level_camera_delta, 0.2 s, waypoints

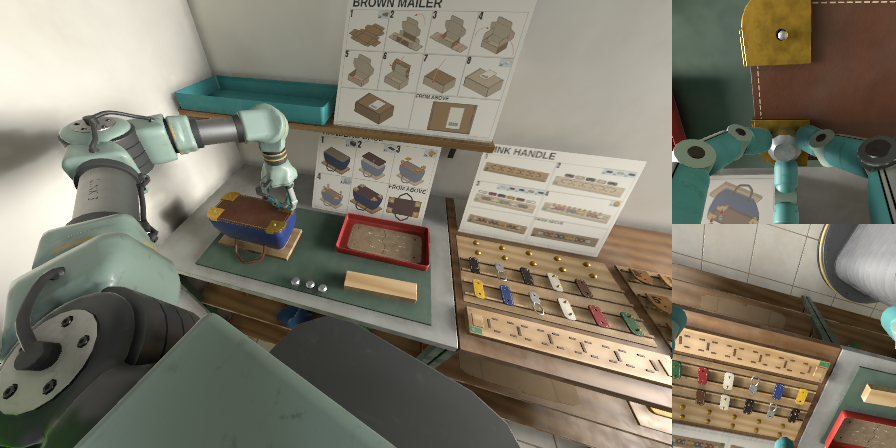R 456 289 6, 0 100 0, -86 0 51, 142, tips 0 -82 147, 71 41 146, -71 41 146. L -153 450 511, 0 100 0, -97 0 -23, 19, tips 0 18 146, 14 -10 146, -15 -7 146. Base. Camera 1405, 0 72 69, 100 0 0

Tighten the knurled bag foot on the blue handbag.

R500500500500499500499t500500500i500500500m500500500 L500500500500493500486t500490495i488514491m517506491 B500501500
